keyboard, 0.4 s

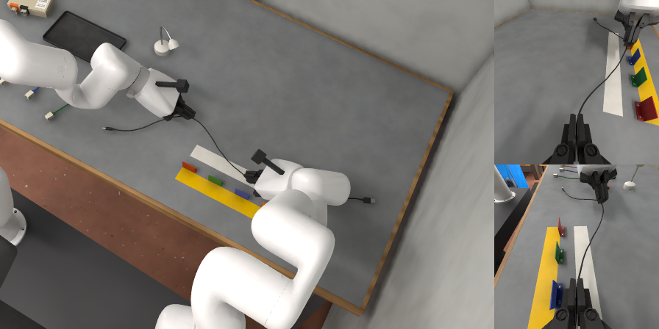R 120 1272 576, -64 66 38, 50 -1 86, 2. L -66 1273 766, 75 64 -17, -22 1 -97, 2. Camera 2161, 7 90 43, 100 -8 0

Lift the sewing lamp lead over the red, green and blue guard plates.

R> r2 s1 q1 x2 L> a1 r2 s1 x2
